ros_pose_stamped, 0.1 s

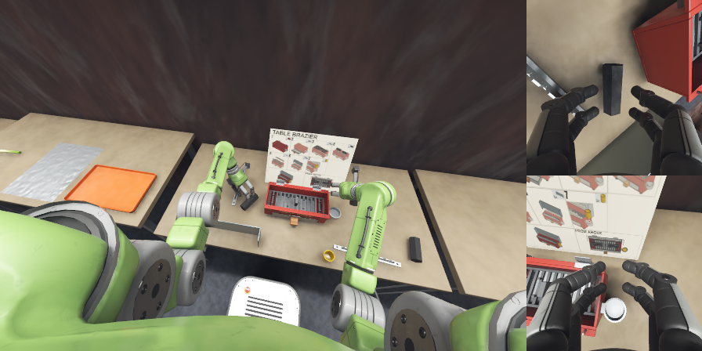R 558 -244 162, 57 9 -81, 15 -99 0, 23, tips 18 -19 147, 18 20 147, -18 20 146, -18 -20 147. L 516 178 50, -22 -36 -91, -46 -78 42, 46, tips 19 31 147, 18 -31 147, -18 -31 147, -18 31 147. Base. Camera 105 14 818, 57 11 -81, 18 -98 0
right_pose: {position: {x: 0.5578, y: -0.2440, z: 0.1616}, orientation: {x: -0.950, y: -0.072, z: -0.304, w: 0.024}}
right_gripper: {position: 0.0231}
right_thumb: {thumb_x: 0.0182, thumb_y: -0.0194, thumb_z: 0.1466}
right_index: {index_x: 0.0184, index_y: 0.0197, index_z: 0.1471}
right_middle: {middle_x: -0.0184, middle_y: 0.0198, middle_z: 0.1465}
right_ring: {ring_x: -0.0184, ring_y: -0.0200, ring_z: 0.1469}
left_pose: {position: {x: 0.5162, y: 0.1783, z: 0.0502}, orientation: {x: 0.941, y: -0.259, z: -0.059, w: 0.209}}
left_gripper: {position: 0.0461}
left_thumb: {thumb_x: 0.0188, thumb_y: 0.0310, thumb_z: 0.1465}
left_index: {index_x: 0.0184, index_y: -0.0311, index_z: 0.1468}
left_middle: {middle_x: -0.0184, middle_y: -0.0311, middle_z: 0.1470}
left_ring: {ring_x: -0.0184, ring_y: 0.0312, ring_z: 0.1468}
base: {forward: 0.0000, left: 0.0000, turn_left: 0.000}

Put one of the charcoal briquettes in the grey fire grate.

right_pose: {position: {x: 0.5576, y: -0.2439, z: 0.1617}, orientation: {x: -0.950, y: -0.072, z: -0.304, w: 0.024}}
right_gripper: {position: 0.0230}
right_thumb: {thumb_x: 0.0182, thumb_y: -0.0198, thumb_z: 0.1466}
right_index: {index_x: 0.0184, index_y: 0.0202, index_z: 0.1471}
right_middle: {middle_x: -0.0184, middle_y: 0.0205, middle_z: 0.1464}
right_ring: {ring_x: -0.0184, ring_y: -0.0204, ring_z: 0.1469}
left_pose: {position: {x: 0.5131, y: 0.1735, z: 0.0354}, orientation: {x: 0.941, y: -0.260, z: -0.058, w: 0.209}}
left_gripper: {position: 0.0468}
left_thumb: {thumb_x: 0.0188, thumb_y: 0.0316, thumb_z: 0.1472}
left_index: {index_x: 0.0184, index_y: -0.0313, index_z: 0.1468}
left_middle: {middle_x: -0.0184, middle_y: -0.0313, middle_z: 0.1470}
left_ring: {ring_x: -0.0184, ring_y: 0.0314, ring_z: 0.1469}
base: {forward: 0.0000, left: 0.0002, turn_left: 0.000}
